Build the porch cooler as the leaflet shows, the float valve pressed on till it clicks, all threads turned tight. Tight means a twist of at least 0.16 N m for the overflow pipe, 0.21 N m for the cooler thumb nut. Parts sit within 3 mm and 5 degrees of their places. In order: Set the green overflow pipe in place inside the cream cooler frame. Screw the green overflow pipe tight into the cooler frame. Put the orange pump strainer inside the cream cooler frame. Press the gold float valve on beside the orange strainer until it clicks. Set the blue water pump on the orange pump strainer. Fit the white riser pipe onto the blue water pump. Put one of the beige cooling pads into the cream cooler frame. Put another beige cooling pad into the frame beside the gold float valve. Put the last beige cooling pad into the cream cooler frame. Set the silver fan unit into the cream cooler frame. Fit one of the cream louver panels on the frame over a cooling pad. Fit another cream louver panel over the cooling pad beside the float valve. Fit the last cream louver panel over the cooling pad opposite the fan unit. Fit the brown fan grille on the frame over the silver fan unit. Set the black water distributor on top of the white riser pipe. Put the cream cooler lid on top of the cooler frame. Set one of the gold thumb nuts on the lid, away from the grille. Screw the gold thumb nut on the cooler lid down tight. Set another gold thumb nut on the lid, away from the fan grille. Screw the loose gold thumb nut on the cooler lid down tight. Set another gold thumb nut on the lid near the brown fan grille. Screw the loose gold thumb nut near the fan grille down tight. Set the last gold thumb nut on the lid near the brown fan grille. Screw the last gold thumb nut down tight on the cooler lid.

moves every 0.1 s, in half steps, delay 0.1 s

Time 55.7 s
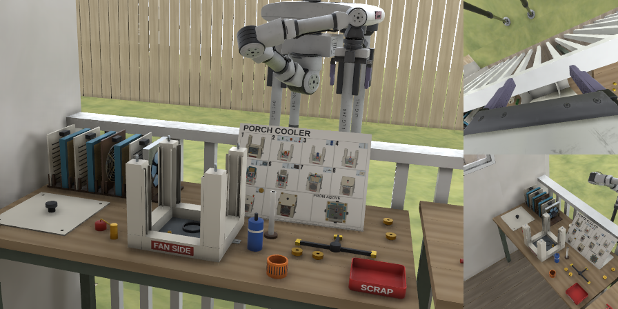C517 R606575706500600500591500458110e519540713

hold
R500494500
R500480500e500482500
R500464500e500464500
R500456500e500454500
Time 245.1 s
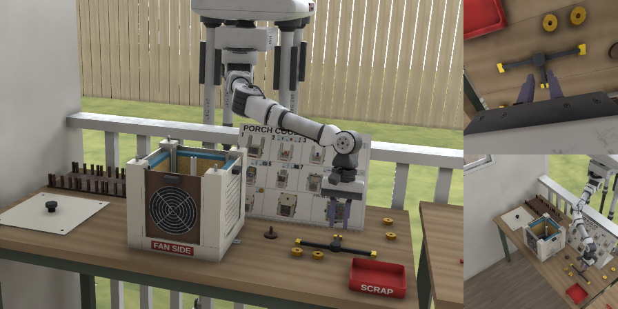C517 R580655585494598484404499529026e516582654

hold
hold
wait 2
Re505478498
R499502502e507458499
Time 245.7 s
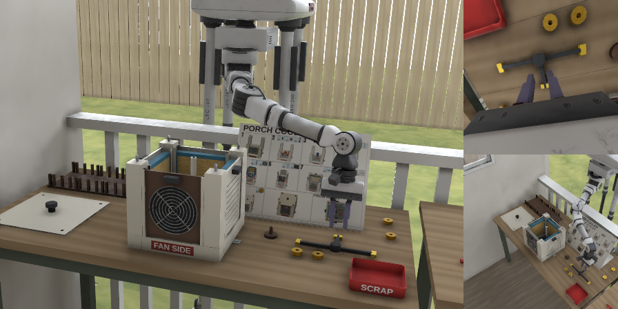C517 R580655585494598483404499529026e516582654

Re516450498
Re520452500
R500502500
R498502499
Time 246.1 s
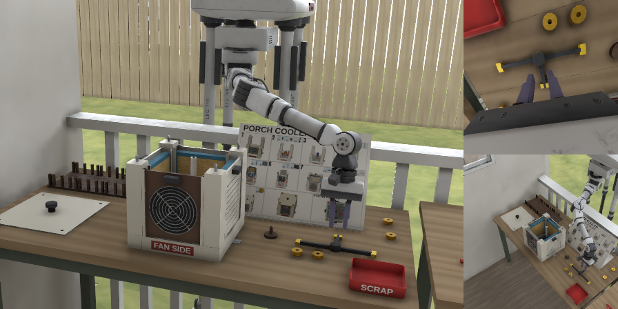C517 R580655585494598483404499529026e517576653

Re527444503
Re541422505
R497492497500502500500
R499500502
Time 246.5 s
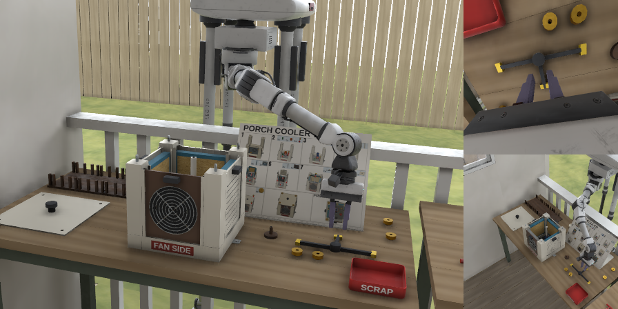C517 R580656585494598483404499528026e521567654

hold
hold
R502522501
R500546500500502500500
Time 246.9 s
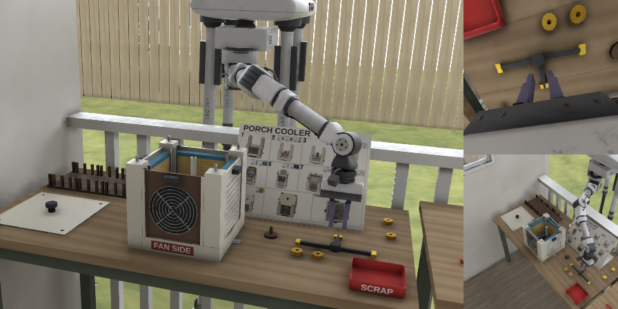C517 R580655585494598484404499529026e522566654

R500560500
R501554498
R502540501
R500524500498500499474
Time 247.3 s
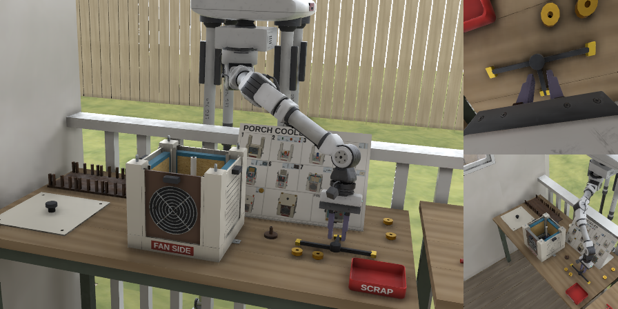C517 R580665585494599484405499530026e524573654

R500512500
R500504500500500500500
R500502500
hold
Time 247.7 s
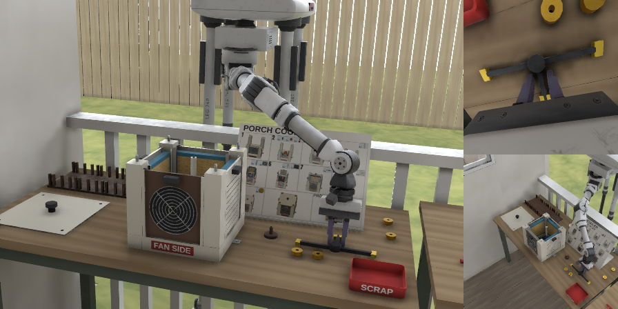C517 R580668585494598483405500530026e525575654

hold
hold
hold
R500474500
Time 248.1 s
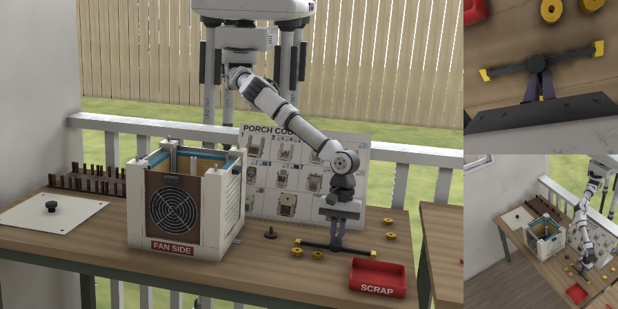C517 R580668585494598483405499530009e525575654

R500440500
R499398497
R497376501
R488364503
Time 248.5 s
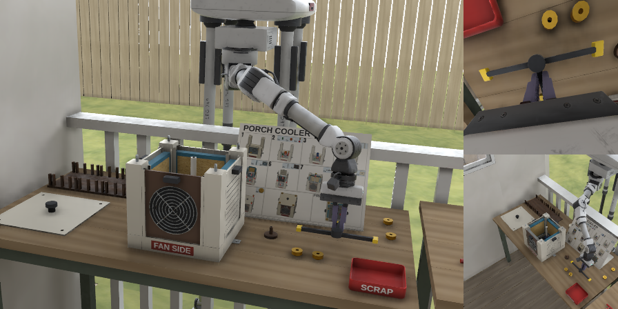C517 R580654585494598483405500530009e522568654

R475366506
R453374512
R434384516e420434517
R411402522e395454519
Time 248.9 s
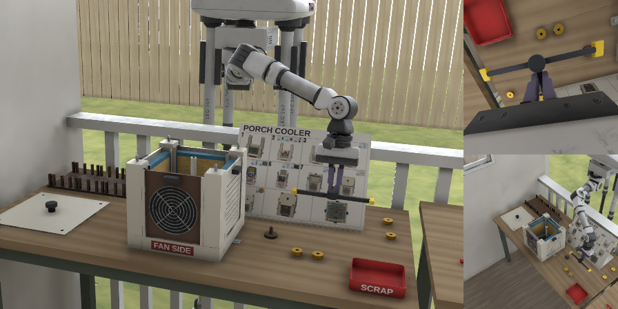C517 R573628586494598483405500530009e514551656

R395418525e381472521
R380438528500498500500e369494524
R373452529e370504532
R368462531e373512540
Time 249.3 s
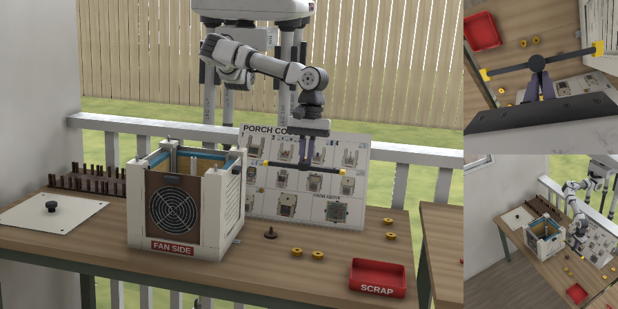C517 R552612592495598483404500529009e490544661

R368464531e386502550
R370468532e393500557
R370468532e399510560
R369466533502498501500e405508565
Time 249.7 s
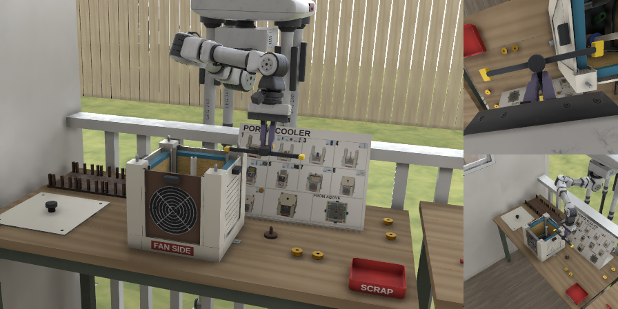C517 R528605597495598483404500529009e466544671

R367468533
R370466532
R372470531
R384490529
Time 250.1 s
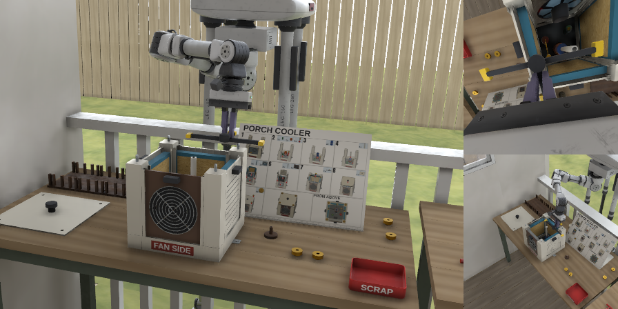C517 R498597604495599484404500528009e448544685

R399516525
R434546514
R466562507
R490554502500498500500
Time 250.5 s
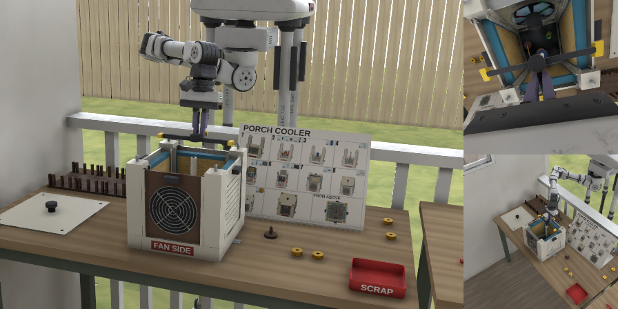C517 R480602609495599484404500528009e438546697

R497530501
R500514500
R500508500
hold
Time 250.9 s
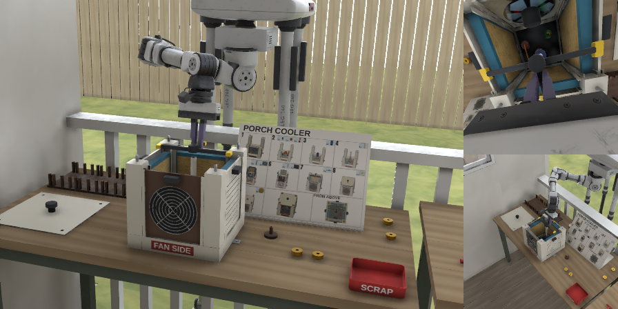C517 R479609609495599484404500527009e436550697

hold
hold
R502508501
R502518501
R502520501
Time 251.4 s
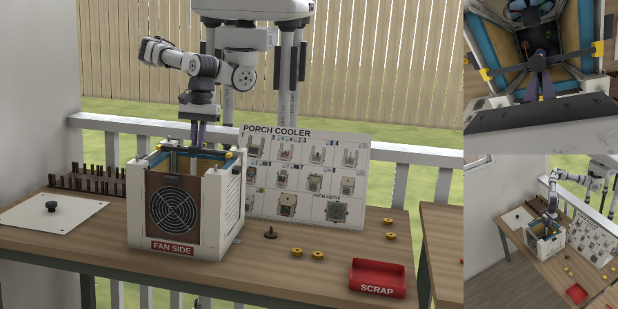C517 R480610609495599484404500527009e436550697

R500514500
R500512500
R500512500
hold
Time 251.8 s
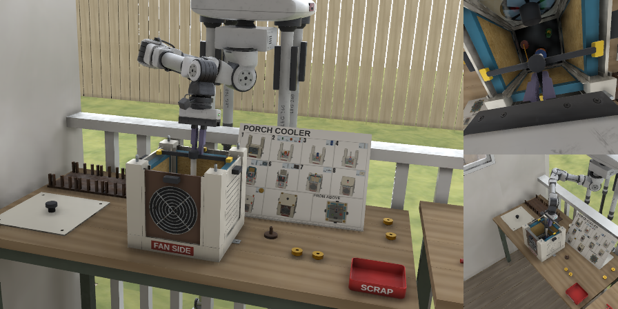C517 R480613609495599484404500527009e436552697

hold
hold
R500506500
R500512500
hold
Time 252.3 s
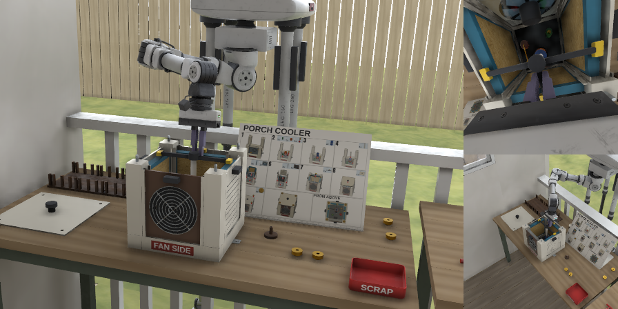C517 R480614609495599484404500527009e436552697

hold
hold
R500502500500500500510
R500500500500500500508
hold
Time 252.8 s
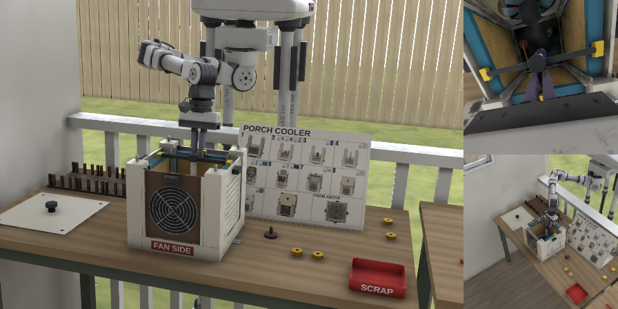C517 R480615609495599484404500527009e436553697

hold
hold
hold
hold
R497474501
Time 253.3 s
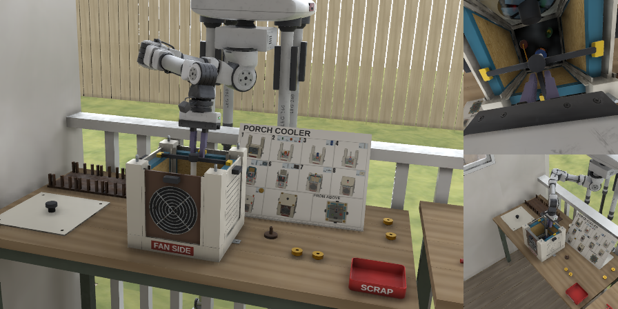C517 R480615609495599484404500527017e436553697

R490446502500502500500
R465424504499504502500
R439424508497504501537
R407452513497506503500
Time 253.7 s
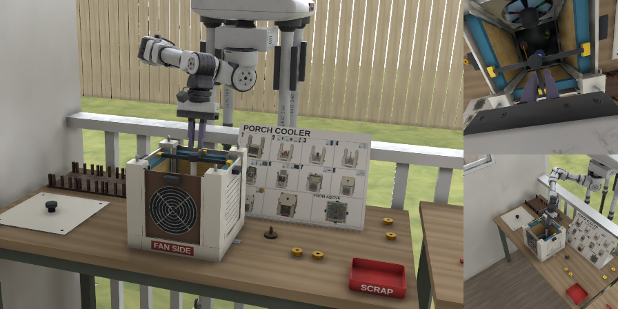C517 R477606610495599484404499529017e436549699

R383488518495508502500
R371518519494508504500
R371530519494508504500
R373534520494510504500
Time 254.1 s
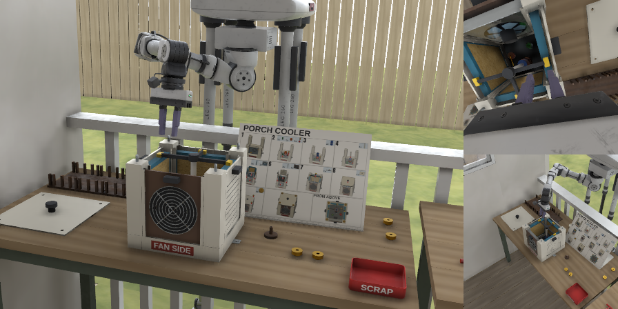C517 R455601613492598481406499533035e430548710

R373536520494510504500
R371536519494508504500
R371534519494508504500
R371534519494510504500
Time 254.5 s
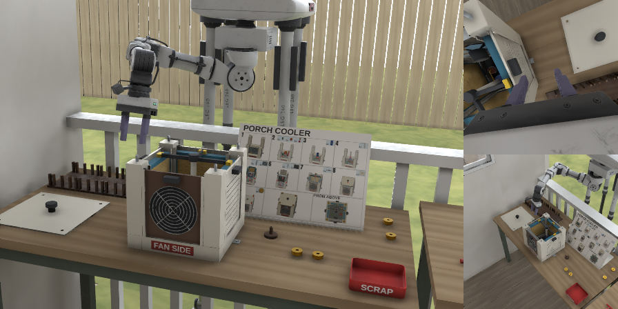C517 R432607616489597478408498538054e425553721

R373534520494510504500
R373534520492508503500
R373534520492508503500
R374534518492508503500
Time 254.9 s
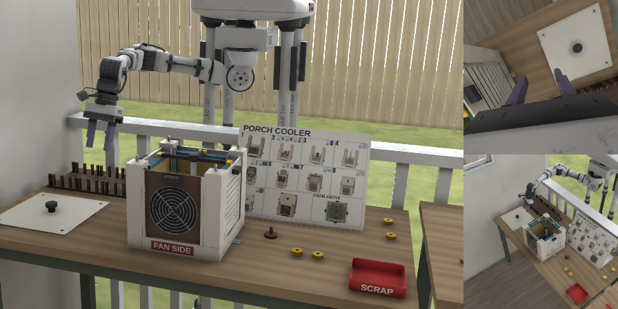C517 R403615621485595474411498545054e423560727

R374536518494510504500
R378538518494510504500
R390544516495508502500
R423556511495504502500
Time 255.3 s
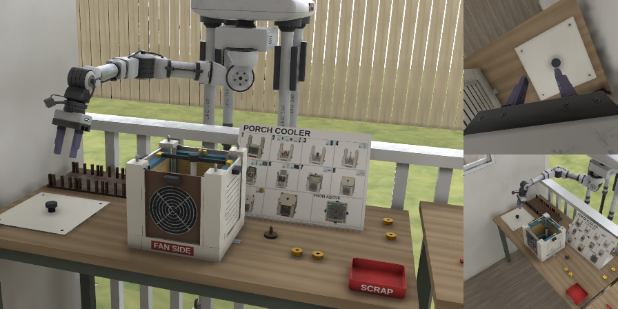C517 R377623625482594471414499550054e422567726

R459562504
R487548501
R498526499
R501510498
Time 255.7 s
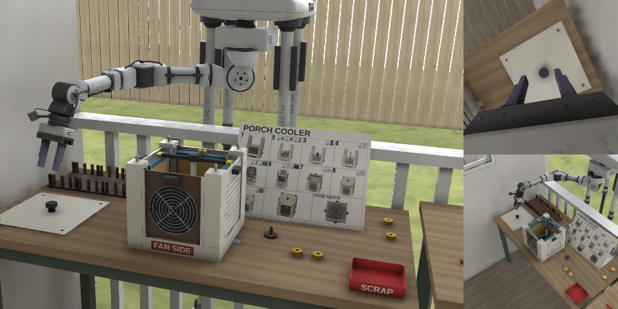C517 R366634626481593469414500552054e422574724

R501506498
R500504500
R500502500
hold
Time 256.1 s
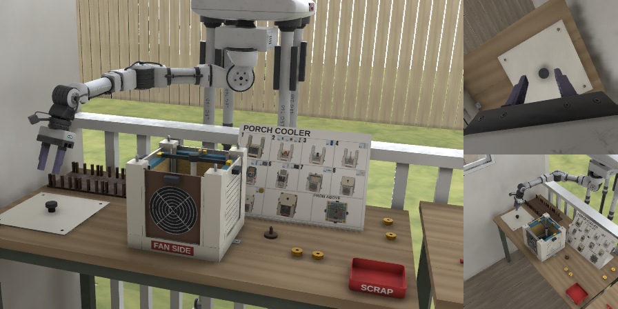C517 R366636626481593469414500552054e422575724

hold
R500528500
R500556500
R500576500
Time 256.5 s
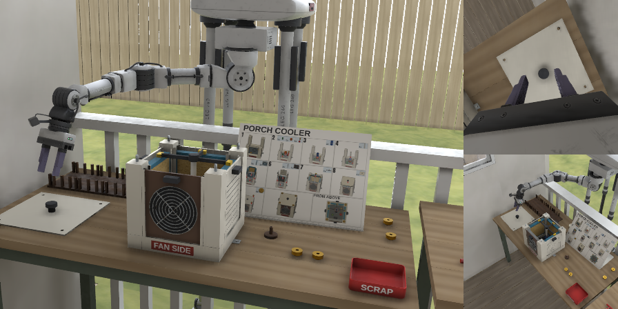C517 R366639626481593469414500552054e422576724

R500576500
R500572500
R500566500
R500560500
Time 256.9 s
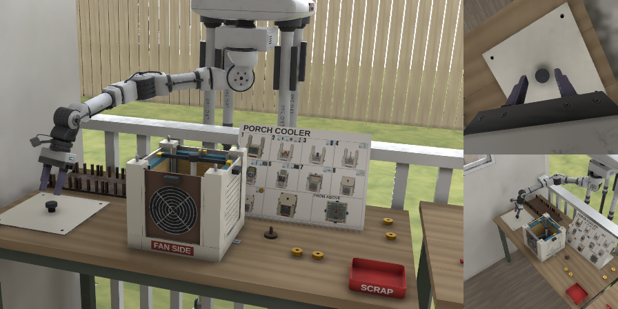C517 R366654626481593469414500552054e423584722

R500558500
R500544500
R500528500500500500460
R500512500500502500460
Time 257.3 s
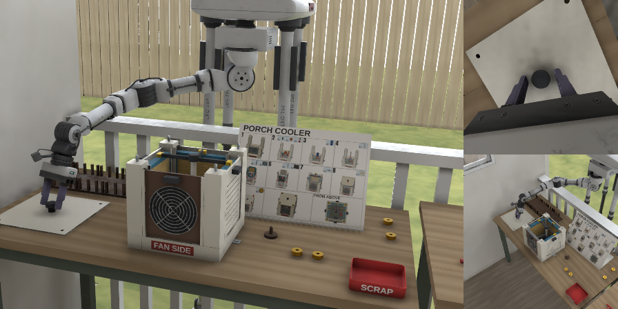C517 R366665626481593469414500552054e424590720

R500504500500500500460
hold
R500500500500500500500
R500500500500502500460
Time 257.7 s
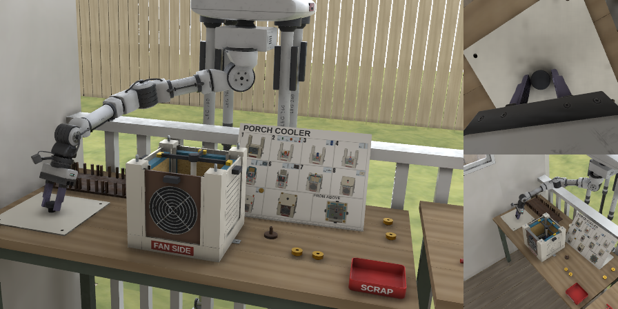C517 R366666626481593469414500552043e424591720

R500500500500500500490
R500500500500500500490
R500500500500500500490
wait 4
R500474500
R500444500
R498402499
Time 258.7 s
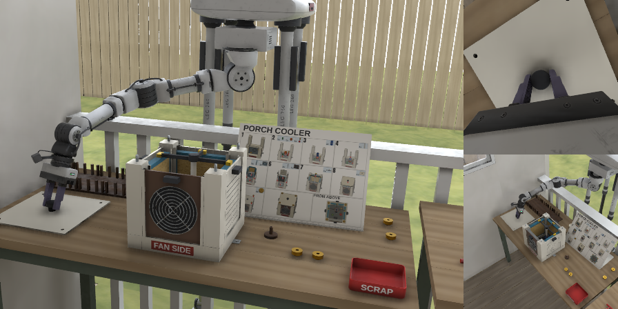C517 R366664626481593469414500552035e424590720

R500376500
R500364500
R504366500
R515368496e497440507
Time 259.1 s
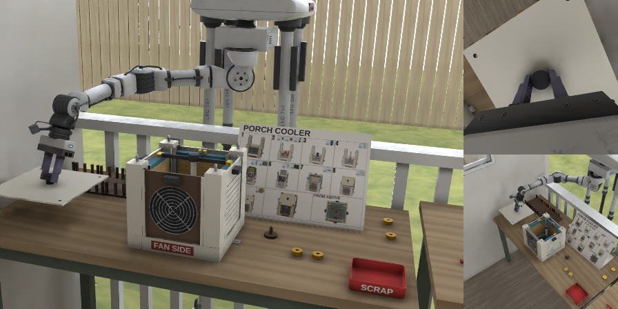C517 R366643626481593469415500552035e422579723

R528370491
R549378484
R568390480
R588410474
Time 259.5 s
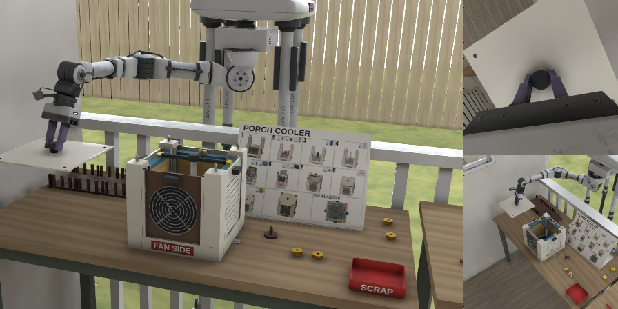C517 R373615624481593469415500552035e422566725

R603428470
R616448466
R620462466
R624472463
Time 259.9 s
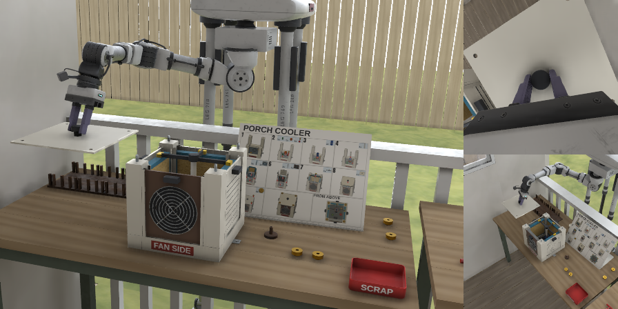C517 R395601618480593469415500552035e424556725

R624474463
R624474463
R623474465
R624474463
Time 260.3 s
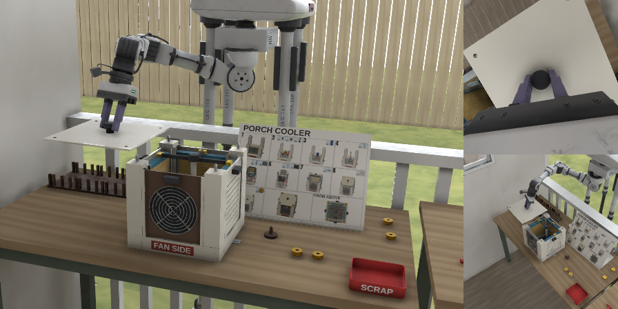C517 R420596610480593469415500553035e426550720

R624474463500498500500
R626474464
R623474465
R623474465e529504434
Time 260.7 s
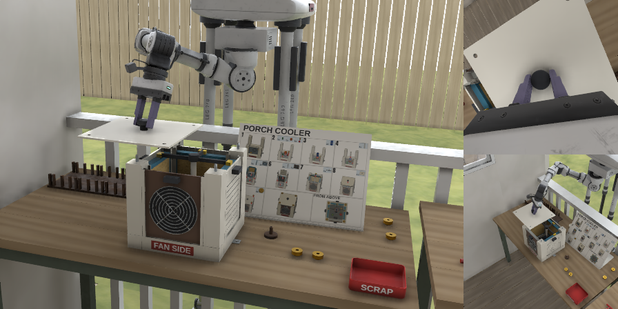C517 R445592603480593469415499552035e432544710

R620474466e532514429
R611486468
R593498474
R562522484
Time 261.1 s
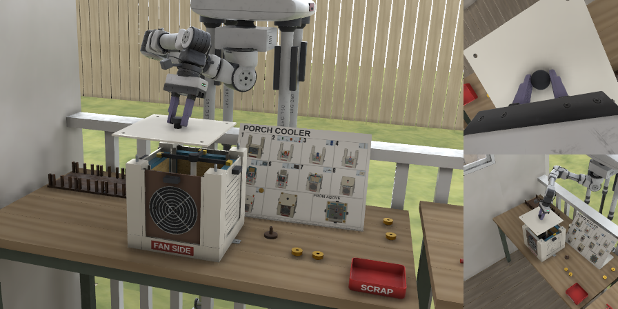C517 R469589596480593469415499552035e439544697

R533542491
R510542498
R503524499
R499508502
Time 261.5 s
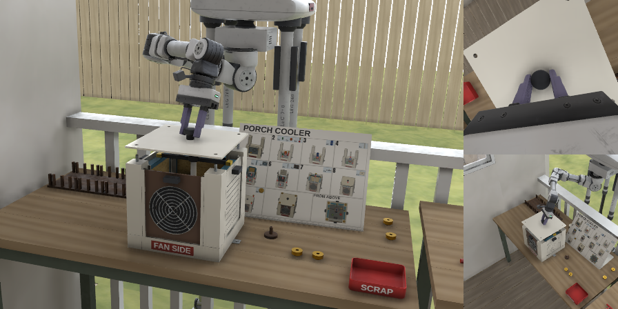C517 R475596594480593469414499552035e442547692

R499502502
R499500502
hold
hold
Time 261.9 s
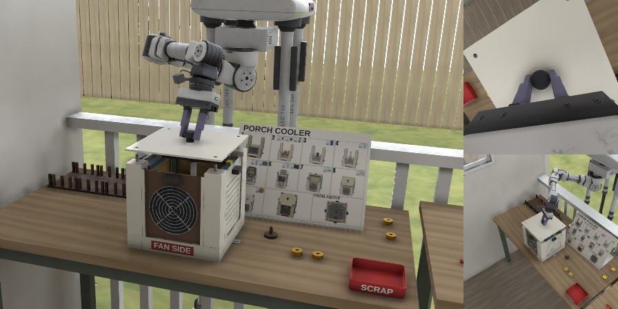C517 R475597594481593469414499552035e441547692

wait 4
R500494500
hold
hold
hold
R501508503
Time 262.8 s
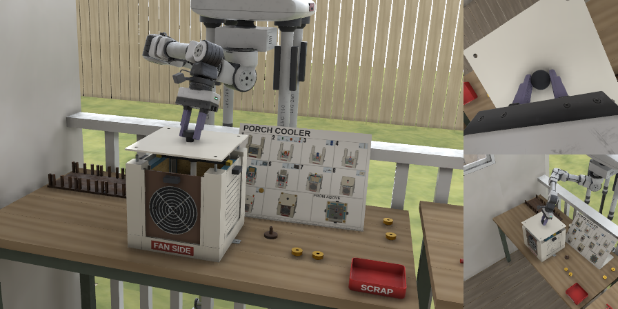C517 R475597594481593469414499552035e441547692

R501516503
R501518503
R502510501
R502508501
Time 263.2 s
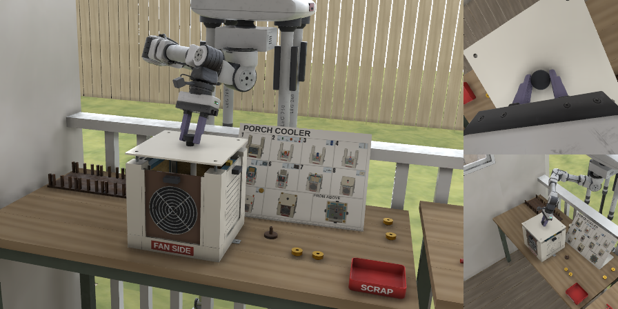C517 R475600594480593469414499552035e441549692

R500508500
R499506502
hold
hold
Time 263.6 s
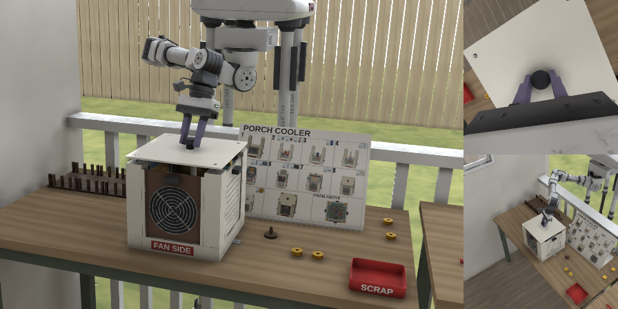C517 R475602594480593469414499552035e441550691

hold
R502508501
R502518501
R502520501
R500510500
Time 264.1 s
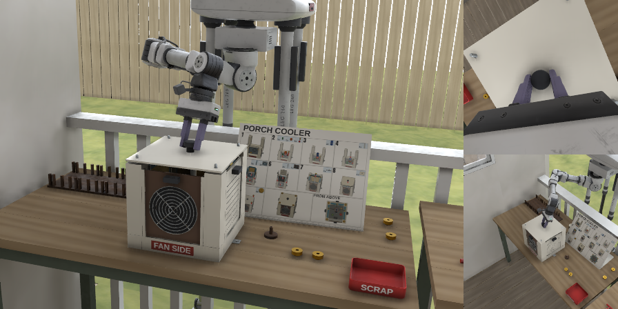C517 R475605594480593469414499552035e440551691

hold
hold
R499502502500500500510
R499500502500500500508
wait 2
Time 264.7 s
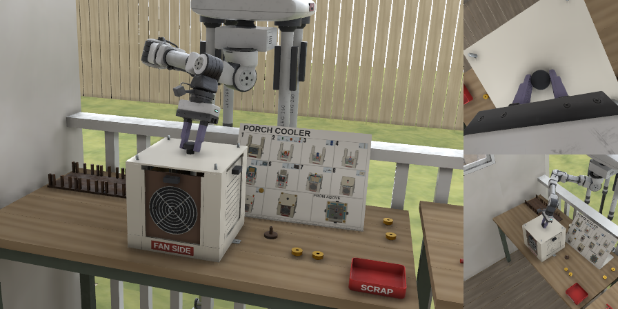C517 R475606594481593468414500552035e440551691

hold
hold
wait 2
R500480500
R500460500
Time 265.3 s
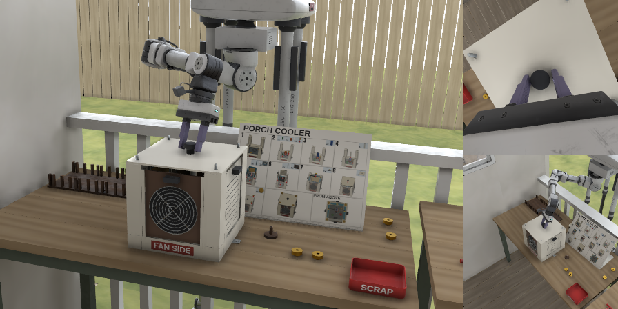C517 R475606594481593468414500552043e440551691

R500446500
R500452500
R501470498
hold
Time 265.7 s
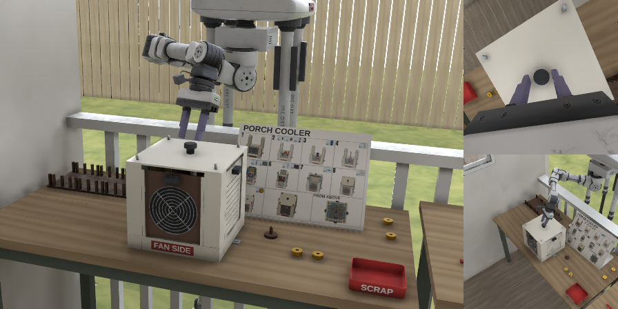C517 R475596594481593468414500552043e441547692

R500500500
hold
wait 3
R499502497
hold
